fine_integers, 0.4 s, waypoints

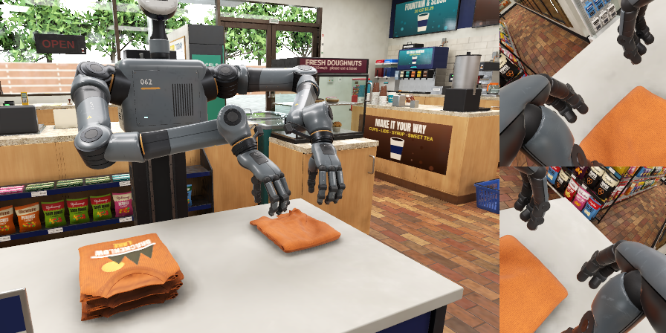R 577 125 922, -7 9 -99, 96 28 -4, 65, tips 17 6 124, 27 86 125, 6 88 125, -16 85 121. L 576 275 922, -7 -9 -99, -97 24 4, 64, tips 17 -7 124, 27 -88 125, 6 -87 124, -16 -87 121. Base. Camera 1287 -292 1221, -86 44 -24, 45 89 0
57749,12456,92214,-18249,-24190,-446,6475,1692,587,12378,2712,8592,12484,560,8832,12477,-1602,8511,12058,57593,27490,92216,18763,-23852,425,6421,1697,-695,12366,2733,-8807,12478,560,-8724,12441,-1618,-8705,12115,0,0,0

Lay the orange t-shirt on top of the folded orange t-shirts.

60257,16738,90021,-18346,-23591,-249,5115,1685,1239,12365,2684,7796,12481,560,8028,12479,-1587,7845,12058,59986,28921,90023,18541,-23540,171,5156,1703,-1304,12362,2712,-8091,12475,560,-7921,12444,-1589,-7887,12114,0,0,0
